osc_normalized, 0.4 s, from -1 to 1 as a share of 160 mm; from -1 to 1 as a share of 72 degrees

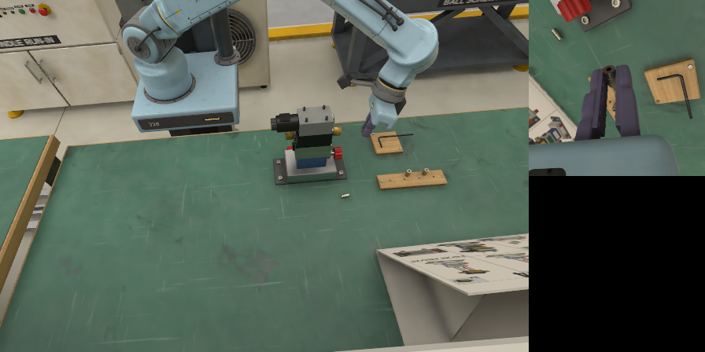R 394 527 107, 17 -29 -94, -95 22 -23, 9. Base. Camera 873 287 654, -56 -1 -83, 6 100 -5

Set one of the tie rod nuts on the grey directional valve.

[0.035, -0.096, 0.424, -0.379, -0.060, 0.191, 1.00, 0.000, 0.000, 0.000]
